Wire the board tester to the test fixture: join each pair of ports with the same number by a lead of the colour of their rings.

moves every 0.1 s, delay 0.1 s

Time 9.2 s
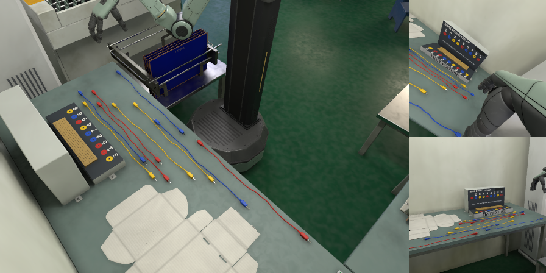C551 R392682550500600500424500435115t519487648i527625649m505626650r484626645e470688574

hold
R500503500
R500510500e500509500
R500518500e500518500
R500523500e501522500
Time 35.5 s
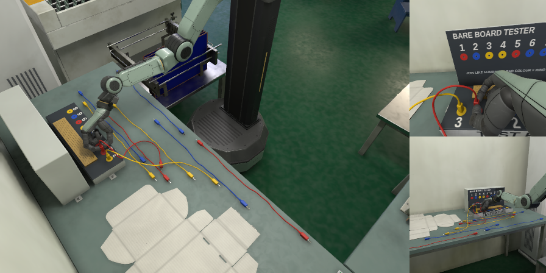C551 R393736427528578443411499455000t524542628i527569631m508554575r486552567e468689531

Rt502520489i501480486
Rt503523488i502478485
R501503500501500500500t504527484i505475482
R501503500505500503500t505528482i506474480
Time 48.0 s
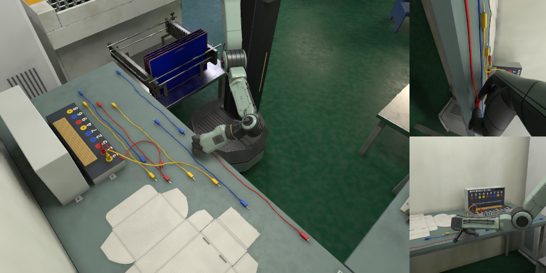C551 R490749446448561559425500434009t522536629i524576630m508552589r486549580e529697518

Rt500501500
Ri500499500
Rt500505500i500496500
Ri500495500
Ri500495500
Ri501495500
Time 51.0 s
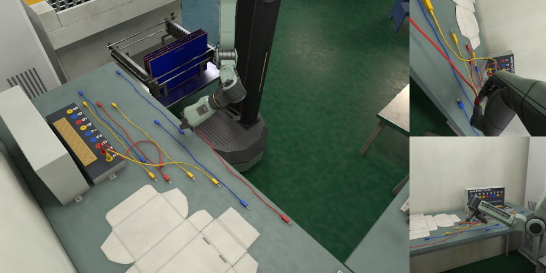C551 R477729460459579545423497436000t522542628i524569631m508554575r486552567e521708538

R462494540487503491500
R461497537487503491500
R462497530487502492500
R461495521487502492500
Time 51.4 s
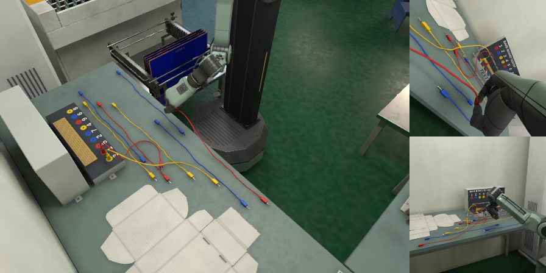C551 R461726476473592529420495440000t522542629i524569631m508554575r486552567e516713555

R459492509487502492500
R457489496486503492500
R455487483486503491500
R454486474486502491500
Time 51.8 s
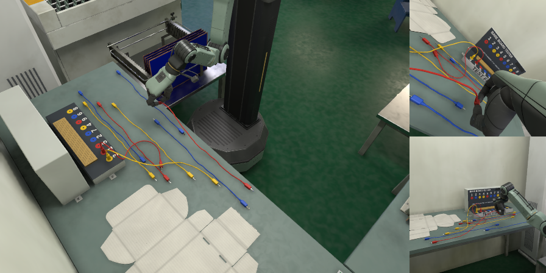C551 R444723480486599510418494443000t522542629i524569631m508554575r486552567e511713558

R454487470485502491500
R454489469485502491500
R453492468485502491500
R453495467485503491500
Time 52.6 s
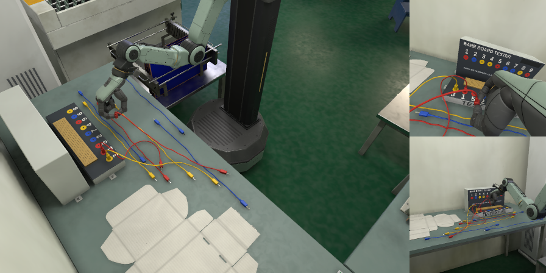C551 R404717452515593467413497451000t522542629i524569631m508554575r486552567e480700540

R468517473486502492500
R475522477488502493500
R482524483490502495500
R489522487493502497500
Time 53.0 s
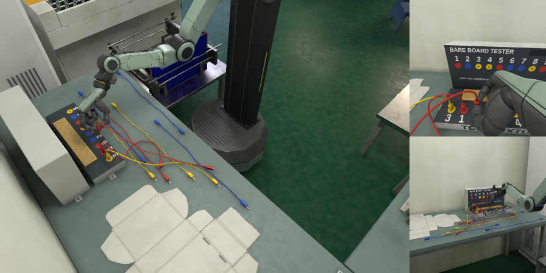C551 R390723440525582449411499454000t522542629i524569631m508554575r486552567e469692537

R494519492
R497515495499501500500
R500511497t505526483i506474480
R501506498t504523486i505477483m500500499r500500499
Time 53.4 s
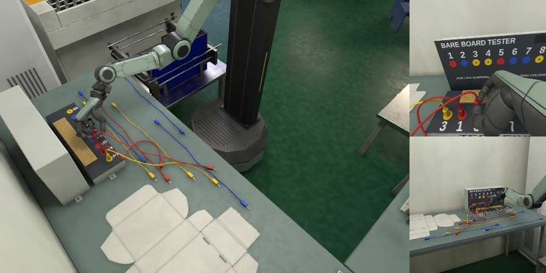C551 R386731436527578443410499456000t522542629i524569631m508554575r486552567e466689535

R501503499t504519490i505480487m500501497r500501497
Rt503515492i503484489
Rt503512494i503486491m500500499r500500499
Rt502512494m500499502r500500501
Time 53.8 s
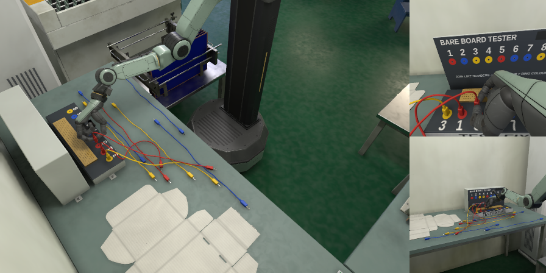C551 R386732435527578443410499456001t523542629i524569631m508555573r486553565e466689535

hold
hold
hold
hold
R500503500
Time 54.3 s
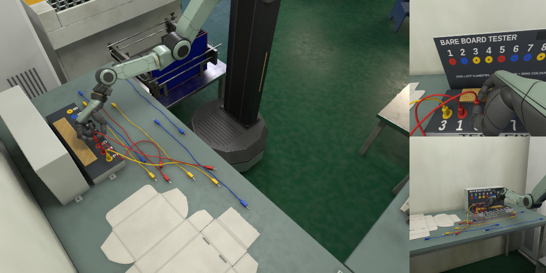C551 R386732435527578443410499456000t523542628i525569631m508554575r486553566e466689535

R500505500
R500505499
R500504499
R500504500
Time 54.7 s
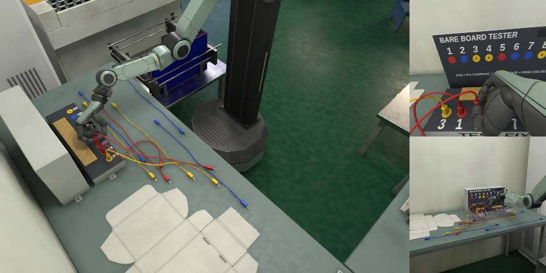C551 R386734435527578443410499456000t523542628i525569631m508554575r486553566e466689535

R500504500
R500506500
R500507500
R500505501
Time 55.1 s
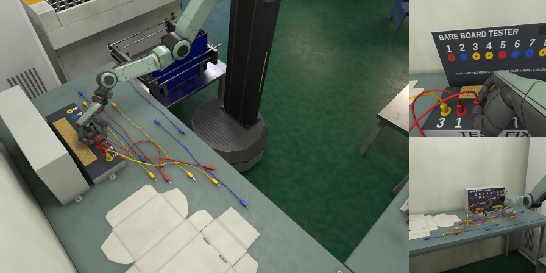C551 R386736435527578443410499456000t523542628i525569631m508554575r486553566e465689535

Rt502515493i503484490m500500501r500499501
R500504500t502518491i503482488
Rt503522488i505479486
R501504500502500500500t503526485i506476483
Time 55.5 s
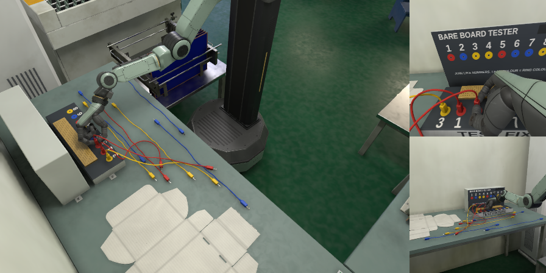C551 R386736435527578443410498456001t524542628i524569630m508554576r486552567e465689535

R501504500507500504500t503528482i506474480
R501504500514500508500
R501504500517500509500
R501502499516500509500t502527484i506475482
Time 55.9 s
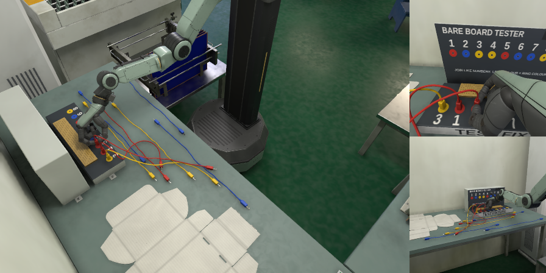C551 R386738435520586454410498456000t525542629i525569630m508554576r486552567e466689533

R500503501510500506500t501523487i504478485m500500499
R499507502504500502500t501524486i505477484
R499510502t502527483i506475481
R500513501t502528482i506474480m500500501
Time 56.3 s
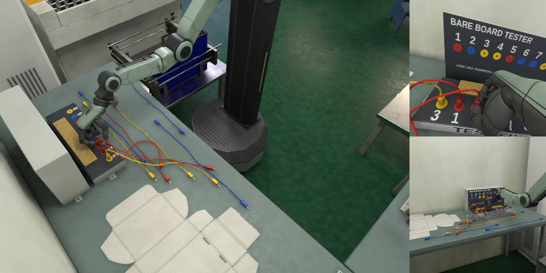C551 R386738436514592464411496455001t525542629i525569630m508554575r486552567e467687529

R500513500i506474481
R501513499
R501512500501500500500
hold
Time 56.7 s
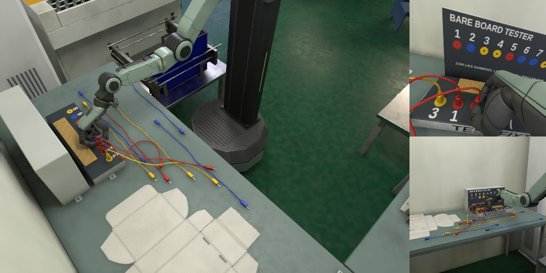C551 R385740436514592464411496455001t525542629i525568629m508554576r486552567e467687529

hold
hold
R501505500t500522487i504480488
R501502500t500508497i502492497
Rt500499500i500499500
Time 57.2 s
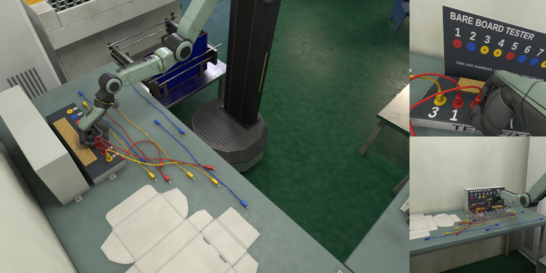C551 R385741436513593465411496455000t525542629i525568629m508554576r486552567e468687529

R501502499i499500500
Rt500499500i499501500
R501501500499500499500t500499500
R501496500495499497500t500497500i500503499
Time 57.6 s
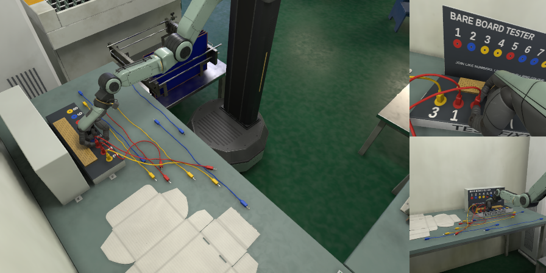C551 R385741436514593465411497455003t525540629i524569630m508554576r486552567e468687529

R501492500491499495500t500496500i499504499
R500489499489500494500t500497500
R500488499488500494500t499500500i500502501m500499503r500499503
R500488499488500494500t498501500m500499507r500497507
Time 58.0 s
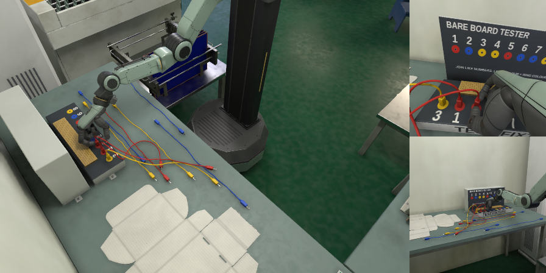C551 R386738435520587455411497455008t525536629i524573629m508554576r486552567e467689532

R500490500489499495500t498501500i500501501m500500507r500497508
R500494500493500497500t498501500m500500507r500498507
R501499500497500499500m500499506r500500505
Rm500499505r500500504
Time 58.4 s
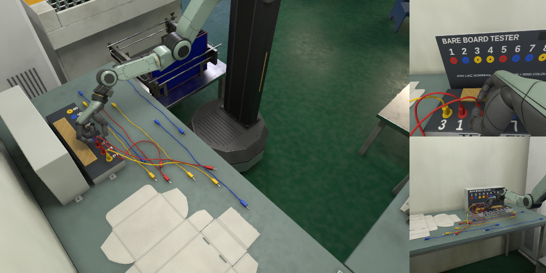C551 R386733435525578443411497455008t523537629i524574630m508553584r487548576e466690535

hold
Rt500501500i500499501m500500502
Rt500505500i500496501
Ri500495500
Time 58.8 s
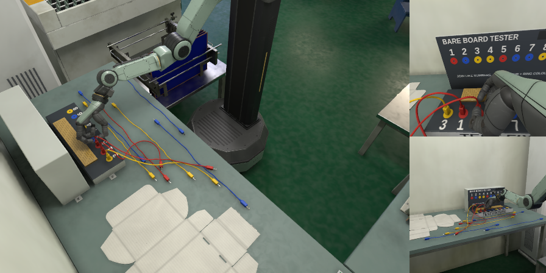C551 R386733434526578442411496455006t523538629i524574631m508552589r487548580e466690535

Ri501494500
Rt500503500i501495500
Rt499499500i500498500
Rt501509494i502490493m500500498r500500498
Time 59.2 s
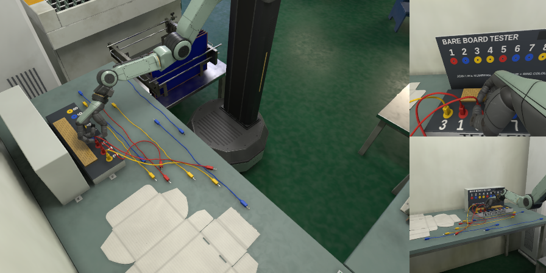C551 R386733434526578442411496455000t523542629i525569632m508552590r487548580e466690535

R500500500t503520487i504480486m500499496r500500496
R500500500t504529481i506474480
R500503500m500500496r500500496
R500507500t504530480i506472479m500500496r500500497
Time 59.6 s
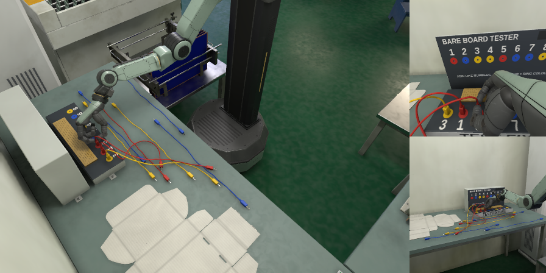C551 R386733434526578442411496455000t522542629i525568631m508552586r487548576e466690535

R500512500m500500496r500500497
R500517500m500500496r500501497
R501521500501500499500
R502522500m500500496r500501497
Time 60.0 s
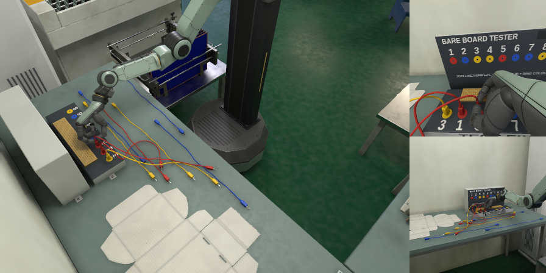C551 R386735434525577442411495455000t524542629i525569631m508552580r487549572e466689535

hold
R502511500t503530481m500501497r500501497
hold
hold
R501510499m500501499r500502499
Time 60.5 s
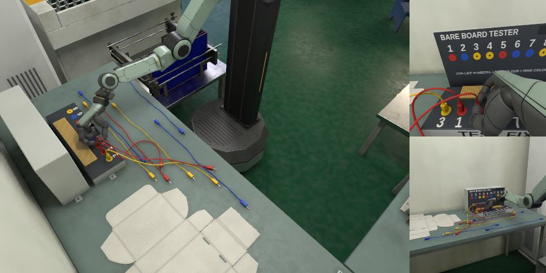C551 R386737434525577442411496456000t524542629i525569631m508553576r486550568e466689535

R501508499
R501507499
R501506500
hold
hold
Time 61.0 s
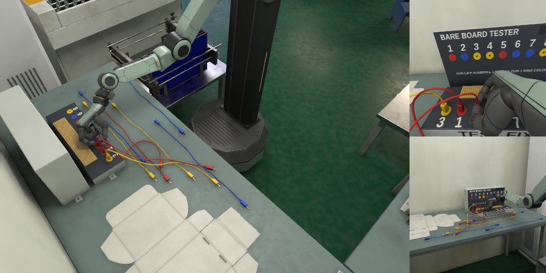C551 R386737434525577442411496455000t524542629i525569631m508554575r486552567e466689535

R501505499
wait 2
R501504500t501516492i503484491
R501502500t501500500i500499500
Rt500499500i500501500
R501502500t500499500
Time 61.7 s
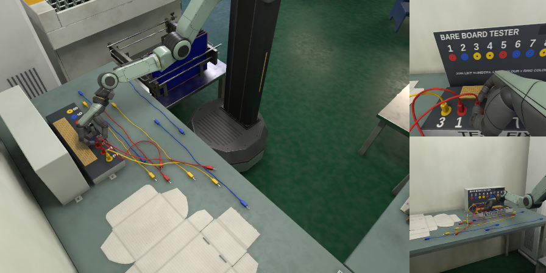C551 R386737434526578442411496455000t524542629i524569631m508554575r486552567e466689535

Rt500499500i500501500
R501500499t500499500i500501500
R501496500t500495500i500505500m500500501r500500501
R500493500t499495500i499506499m500499506r500498505
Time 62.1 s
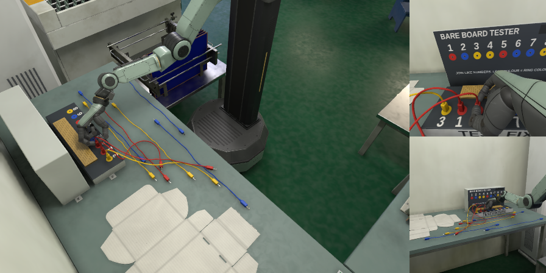C551 R386737434526578442411497455003t524540629i524571632m508554575r486552567e466689535

R500491500t498498500m500498509r500499506
R500492500i500501500m500498509r500499506
R500495500t499502500i500499500m500500507r500499506
Rm500501505r500498505
